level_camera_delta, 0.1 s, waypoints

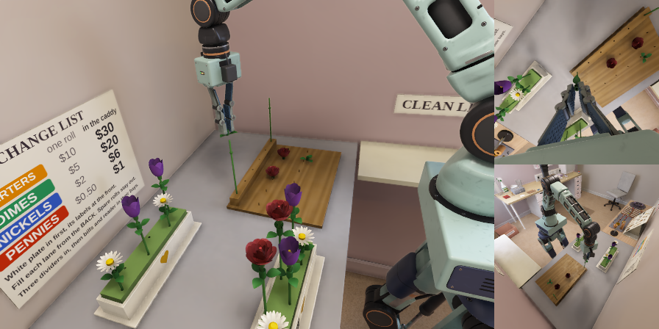R -86 345 734, 0 100 0, 74 0 67, 10. Base. Camera 615, -4 54 84, 100 8 0

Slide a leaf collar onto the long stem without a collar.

R504508500501499500490 B501500500
